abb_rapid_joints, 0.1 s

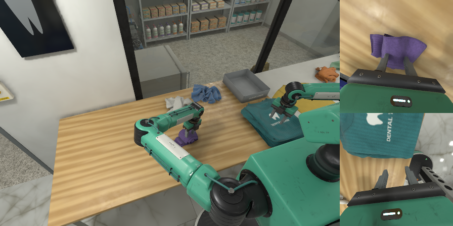R joints 109 71 -115 131 -90 81 -52, 420 -321 200, -1 0 -100, -94 -35 1, 49. L joints 82 27 -106 91 82 -80 85, 581 138 44, -7 15 -99, 32 -93 -16, 44. Torso joints 672. Base. Camera -24 441 990, 64 -19 -74, -30 -95 -2
T_ROB_R: MoveAbsJ [108.6,71.1,-115.1,131.3,-90.1,80.5,-51.6], vmax, fine, tool0;
T_ROB_R: g_MoveTo 49.3;
T_ROB_L: MoveAbsJ [82.1,27.4,-106.0,90.9,82.1,-79.9,84.9], vmax, fine, tool0;
T_ROB_L: g_MoveTo 44.1;
Set_torso [672.5];
Set_base [0.0,0.0,0.0];

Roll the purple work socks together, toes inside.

T_ROB_L: MoveAbsJ [81.8,27.4,-106.1,90.6,81.8,-79.6,84.8], vmax, fine, tool0;
Set_base [0.0,-0.1,0.0];
